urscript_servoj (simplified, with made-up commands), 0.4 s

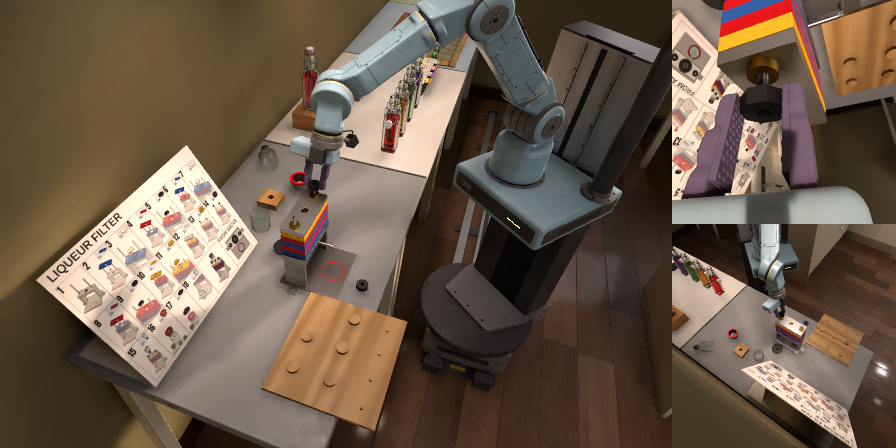R joints 0 36 -13 88 13 54 -73, 660 -54 1069, 25 15 -96, -53 85 0, 26. Torso joints 586. Base. Camera 1024 636 1689, -37 -62 -69, -87 50 1
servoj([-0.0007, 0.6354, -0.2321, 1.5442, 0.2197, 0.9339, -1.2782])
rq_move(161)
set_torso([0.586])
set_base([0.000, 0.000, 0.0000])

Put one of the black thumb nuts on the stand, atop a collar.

servoj([0.0037, 0.6471, -0.2250, 1.5543, 0.2340, 0.9094, -1.2802])
rq_move(188)
set_base([0.000, 0.000, -0.0002])
